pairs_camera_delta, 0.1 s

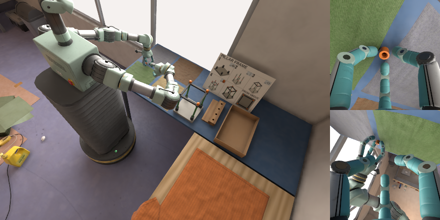R -79 -319 1310, -42 -25 87, -87 38 -31, 40, tips 0 -28 146, 24 14 147, -24 14 146. L -158 -416 1497, -8 53 85, -41 -79 46, 30, tips 0 23 147, 20 -12 147, -20 -12 146. Base. Camera 1875, 7 -53 -85

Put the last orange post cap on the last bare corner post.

R: grip=+1 thumb thumb_x=+0 thumb_y=+0 thumb_z=+1 index index_x=+0 index_y=+0 index_z=+0 middle middle_x=+0 middle_y=+1 middle_z=+0 | L: position x=-6 y=+0 z=-3 grip=+1 thumb thumb_x=+0 thumb_y=+0 thumb_z=+0 index index_x=+0 index_y=+0 index_z=+0 middle middle_x=+0 middle_y=+0 middle_z=+0 | base forward=+0 left=+0 turn_left=+0.0
